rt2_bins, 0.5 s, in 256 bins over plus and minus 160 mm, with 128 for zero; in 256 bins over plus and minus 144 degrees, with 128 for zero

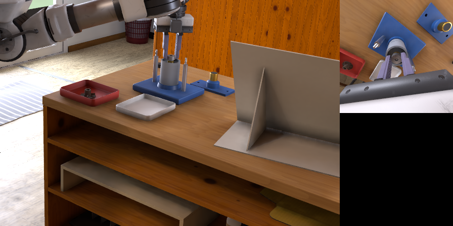R 751 145 125, -1 0 -100, 96 -27 -1, 25. Base. Camera -37 -1320 608, 44 81 -38, 89 -45 7

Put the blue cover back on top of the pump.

0 128 129 129 128 128 131 175 128 128 128
